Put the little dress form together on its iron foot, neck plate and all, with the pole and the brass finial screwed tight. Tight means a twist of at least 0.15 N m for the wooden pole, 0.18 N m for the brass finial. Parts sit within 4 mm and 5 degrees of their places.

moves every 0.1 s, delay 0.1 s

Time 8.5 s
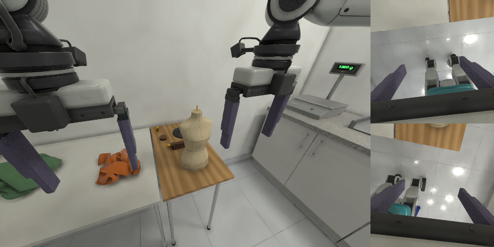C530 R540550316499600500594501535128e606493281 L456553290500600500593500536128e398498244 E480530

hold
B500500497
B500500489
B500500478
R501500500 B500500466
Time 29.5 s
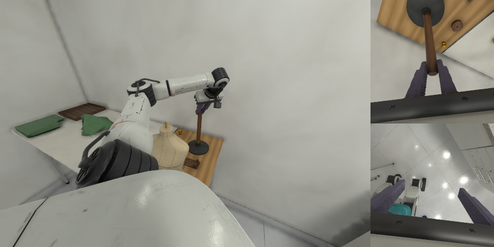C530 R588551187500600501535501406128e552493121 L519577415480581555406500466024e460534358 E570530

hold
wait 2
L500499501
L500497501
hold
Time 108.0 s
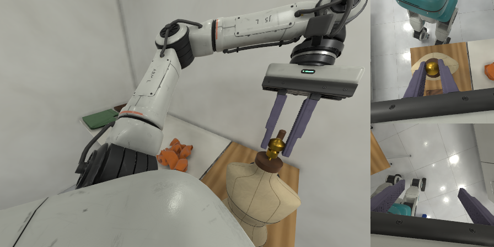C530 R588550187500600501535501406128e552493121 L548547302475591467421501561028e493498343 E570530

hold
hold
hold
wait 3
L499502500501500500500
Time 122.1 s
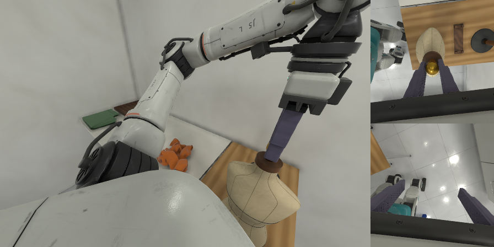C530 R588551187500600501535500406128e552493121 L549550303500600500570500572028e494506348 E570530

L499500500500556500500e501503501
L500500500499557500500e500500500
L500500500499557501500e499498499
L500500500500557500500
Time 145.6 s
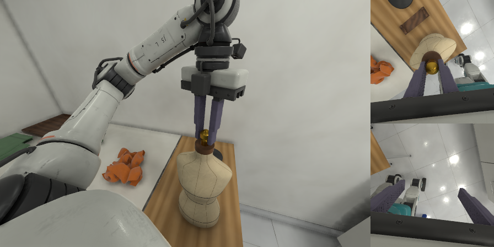C530 R597550231500600501573501432128e595493157 L509551317501600500576500435028e446519339 E543530

hold
hold
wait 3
L500500501500500500500
hold
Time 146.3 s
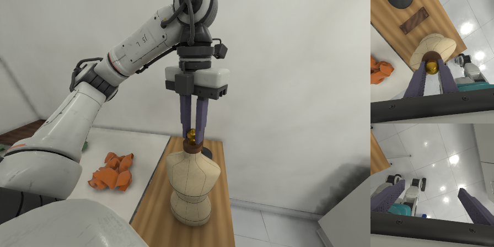C530 R597550237500600500577501436128e599493162 L504551317501600500580500440028e440519335 E540530

hold
hold
L500500500500500500526
hold
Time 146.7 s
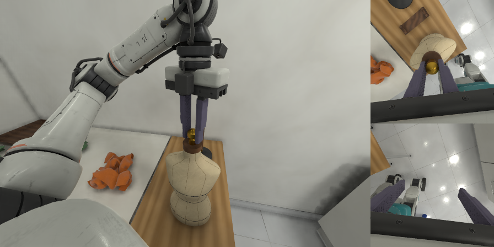C530 R597550237500600500577501436128e599493162 L504551317501600500580500439028e440519335 E540530

hold
hold
hold
hold
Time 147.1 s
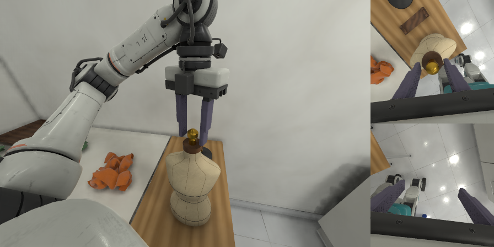C530 R597550237500600500577500436128e599493162 L504551317501600500580500440054e440519335 E540530

hold
L500498500500501500500e499495498
L500494500e499492497
L500483499e499484494
L500472500e498473489
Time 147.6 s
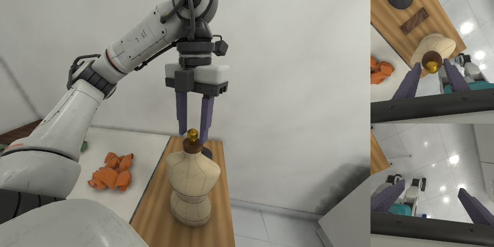C530 R597550237500600500577500436128e599493162 L504549317500600500579500439054e439517334 E540530

L500470500499499500500e496471486
L500473501497498499536e495476487
L498487506492494498500e488488492
L496503511486487496500e480504498
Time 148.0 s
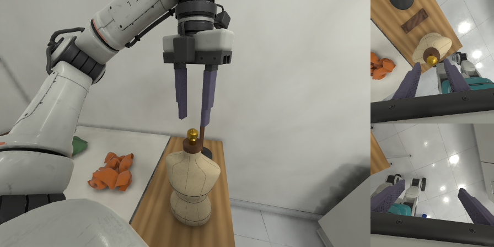C530 R597550237500600500577501436128e598493162 L504536318502600496581496441054e438505329 E540530

L495514514478481495500e477520505
L495519514471476496500e478530508
L495519513467474499500e481531508
L495517512465475502500e485529506
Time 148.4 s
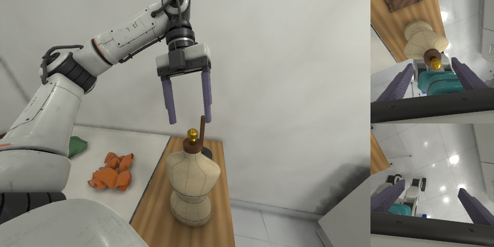C530 R597550237500600500577501436128e599493162 L502543324514591462594475475090e429512330 E540530

L496516513464477504500
L496516514463479507500
L495516514465483508500
L496517512469487509500
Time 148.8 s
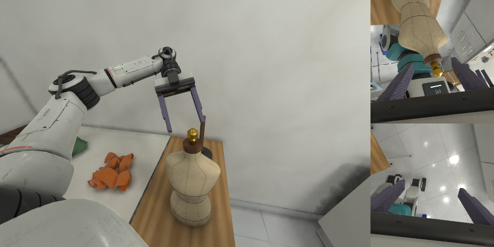C530 R597550237500600501577501436128e599493162 L500550330528560425596482522090e425525333 E540530

L499517502477492507500
L503516491486496504500
L505513486494498502500
L505510487
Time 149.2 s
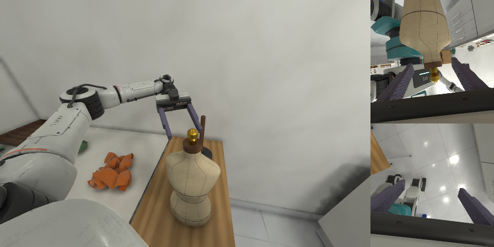C530 R597550237500600500577501436128e599493162 L500557329533537413594500535090e425533335 E540530

L503505492
L501502497
Le499496499
hold
